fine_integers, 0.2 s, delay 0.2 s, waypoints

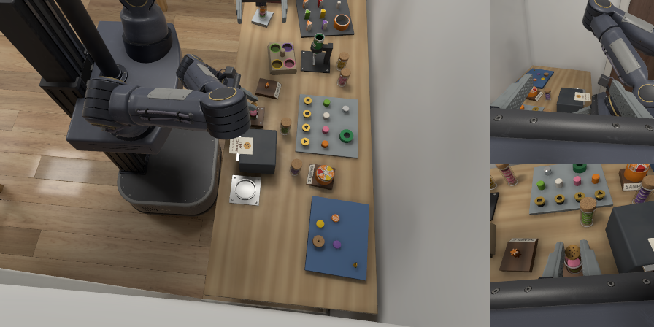R 420 -60 91, 79 -7 -61, -9 -100 0, 22. L 437 76 308, 6 -100 -7, -100 -6 -2, 110. Base. Camera 447 -652 1033, -4 38 -92, 100 6 -2
42043,-6031,9115,27784,-1260,13746,2176,43678,7608,30807,12961,-12454,12313,11000,0,0,0

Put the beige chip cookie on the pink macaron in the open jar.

41758,-5877,8054,27797,-1274,13704,1729,43596,7538,30848,12958,-12467,12321,11000,0,1,0
